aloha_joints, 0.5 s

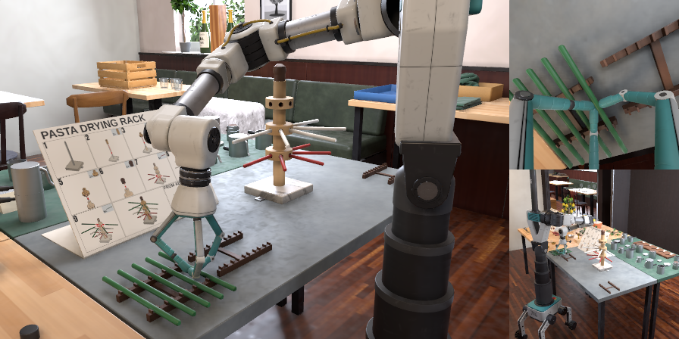R joints 81 14 -112 92 -105 60 78, 425 88 -6, 5 11 -99, -99 -9 -6, 5, tips 0 -6 167, 13 8 167, -5 2 167. Torso joints 368. Base. Camera 81 817 470, 26 -92 -29, -96 -27 -1
[1.417, 0.242, -1.956, 1.606, -1.826, 1.045, 1.368, 0.03, 0.000, -0.006, 0.167, 0.013, 0.008, 0.167, -0.005, 0.002, 0.167, 0.368, 0.000, 0.000, 0.000]

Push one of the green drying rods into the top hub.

[1.473, 0.279, -1.941, 1.678, -1.804, 1.076, 1.340, 0.00, 0.000, -0.002, 0.164, 0.006, 0.004, 0.164, 0.002, -0.001, 0.163, 0.368, 0.000, 0.000, 0.000]
